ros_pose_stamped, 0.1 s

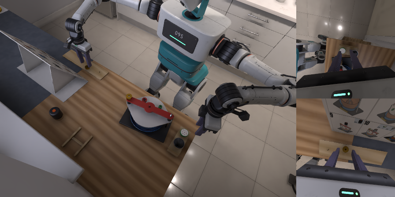R 470 -409 857, 0 0 -100, 20 -98 0, 50. L 410 350 997, 0 0 -100, 88 47 0, 34. Base. Camera 795 337 1647, -44 -31 -84, -68 73 8
right_pose: {position: {x: 0.4705, y: -0.4090, z: 0.8571}, orientation: {x: -0.995, y: -0.100, z: 0.001, w: 0.002}}
right_gripper: {position: 0.0500}
left_pose: {position: {x: 0.4095, y: 0.3501, z: 0.9972}, orientation: {x: -0.514, y: -0.858, z: 0.000, w: 0.001}}
left_gripper: {position: 0.0339}
base: {forward: 0.0000, left: 0.0000, turn_left: 0.000}

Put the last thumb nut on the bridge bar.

right_pose: {position: {x: 0.4697, y: -0.4097, z: 0.8321}, orientation: {x: -0.995, y: -0.100, z: 0.000, w: 0.003}}
left_pose: {position: {x: 0.4096, y: 0.3501, z: 0.9972}, orientation: {x: -0.514, y: -0.858, z: 0.000, w: 0.001}}
